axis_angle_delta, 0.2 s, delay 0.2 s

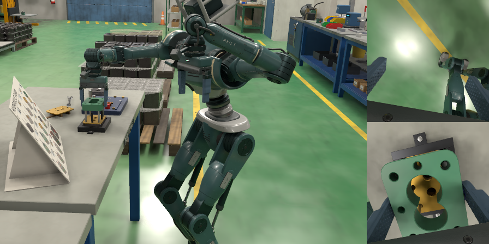R 483 -183 106, 6 11 -99, 87 -50 0, 90. L 352 437 294, -1 1 -100, 12 -99 -1, 110. Base. Camera 970 1476 623, -46 -82 -33, -88 48 3

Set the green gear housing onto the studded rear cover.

right position: 0.0 0.0 -3.2; rotation: 0.15 -0.99 -0.07 0.1; gripper: 8.0
left position: -0.1 0.0 0.0; rotation: -0.25 -0.97 -0.04 0.1
base: 0.0 0.0 0.0
